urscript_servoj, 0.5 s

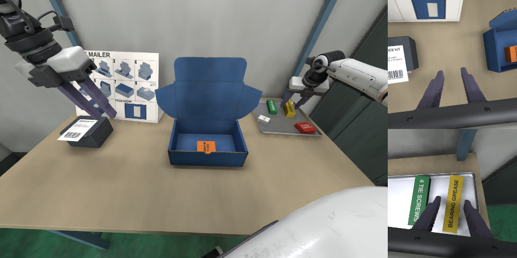R joints 87 80 -85 62 -103 70 26, 479 -730 39, 31 -29 -91, -68 -74 1, 54. L joints 101 20 -76 69 -81 97 -155, 552 60 183, 8 -23 -97, -47 -86 17, 40. Torso joints 222. Base. Head -25 42. Camera 145 -36 418, 67 -32 -67, -43 -90 0
servoj([1.5189, 1.4020, -1.4777, 1.0877, -1.7910, 1.2139, 0.4571]) # right
rq_move(148) # right
servoj([1.7671, 0.3456, -1.3307, 1.2108, -1.4145, 1.6898, -2.7090]) # left
rq_move(175) # left
set_torso([0.222])
set_base([0.000, 0.000, 0.0000])
set_head([-0.4418, 0.7346])

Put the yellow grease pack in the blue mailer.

servoj([1.4898, 1.4017, -1.4857, 1.0814, -1.7727, 1.1788, 0.4593]) # right
rq_move(228) # right
set_base([0.000, 0.000, 0.0001])
set_head([-0.4396, 0.7347])
